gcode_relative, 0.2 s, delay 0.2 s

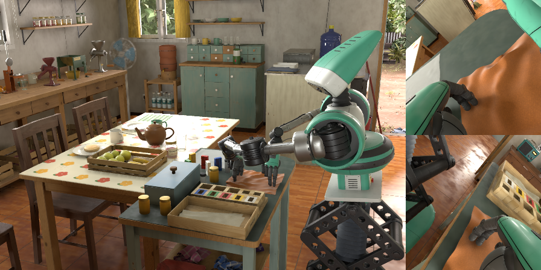R 333 -191 815, 1 0 -100, -5 100 0, 59, tips 15 9 124, 24 84 125, 7 84 125, -10 40 66, -21 39 60. L 509 -188 815, -1 -1 -100, -3 100 -1, 60, tips 15 -9 125, 24 -84 125, 6 -84 125, -10 -40 66, -22 -39 60. Base. Camera -79 1595 1594, 38 -88 -29, -92 -39 -2

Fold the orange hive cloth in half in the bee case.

T1 G91 G1 X0.0 Y0.0 Z0.0 A0.0 B0.0 C0.0 S50.8
T1 M100 (thumb) -0.1 5.6 0.0
T1 M100 (index) 0.1 -6.4 -0.2
T1 M100 (middle) 0.0 -5.8 -0.2
T2 G91 G1 X-0.1 Y0.4 Z-0.3 A0.0 B0.0 C0.0 S44.2
T2 M100 (thumb) -0.1 -5.5 0.0
T2 M100 (index) 0.0 5.2 0.0
T2 M100 (middle) -0.1 6.0 -0.6
